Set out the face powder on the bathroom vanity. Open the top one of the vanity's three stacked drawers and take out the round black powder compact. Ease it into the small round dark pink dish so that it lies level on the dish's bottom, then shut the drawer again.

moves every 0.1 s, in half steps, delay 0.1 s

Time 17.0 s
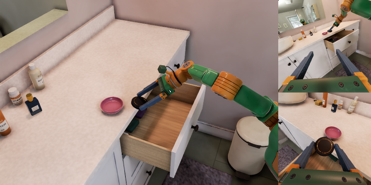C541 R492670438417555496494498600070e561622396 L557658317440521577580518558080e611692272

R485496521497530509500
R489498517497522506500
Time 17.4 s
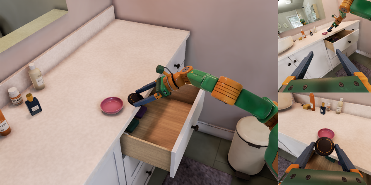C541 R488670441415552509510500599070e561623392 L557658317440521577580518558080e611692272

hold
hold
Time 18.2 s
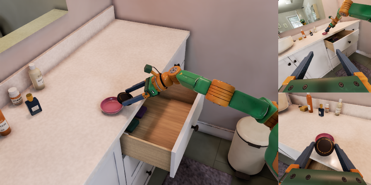C541 R473670443415552509511500599070e556630399 L557658317439521577580518558080e611692272

R438502506
R460506503
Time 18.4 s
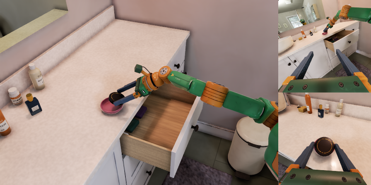C541 R466671444415552509511500599070e555636404 L556658317440521577580518558080e611692272

R482514502
R494520500
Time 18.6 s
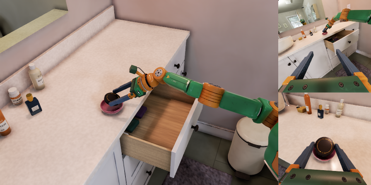C541 R463672444415552509511500599070e554639406 L557658317440521577580518558080e611692272

R500524500500502500500
R501524501
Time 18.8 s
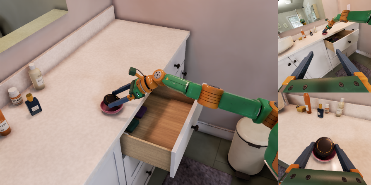C541 R463675445415552510511500599070e554640406 L557658317440521577580518558080e611692272

R501518499
R501512499
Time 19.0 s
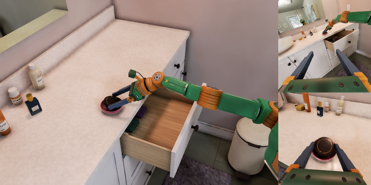C541 R463677445415552510512500599070e553641406 L557658317440521577580518558080e611692272

hold
hold
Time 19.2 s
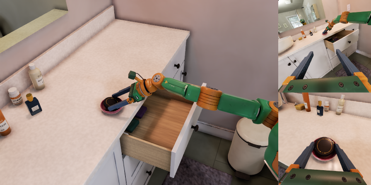C541 R462678445415552510512500599070e553642407 L557658317440521577580518558080e611692272

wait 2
R504500499500500500507
hold
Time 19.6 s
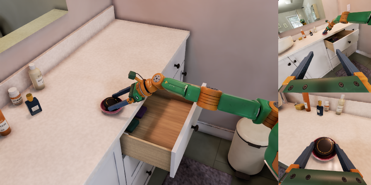C541 R463678445415552510512500599070e553642407 L557658317440521577580518558080e611692272

hold
hold
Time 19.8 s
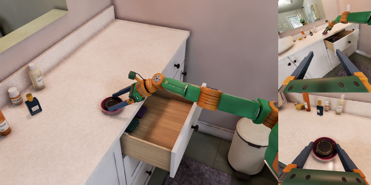C541 R463678445415552510512500599077e553642406 L557658317440521577580518558080e611692272

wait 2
R501486499
R506474500
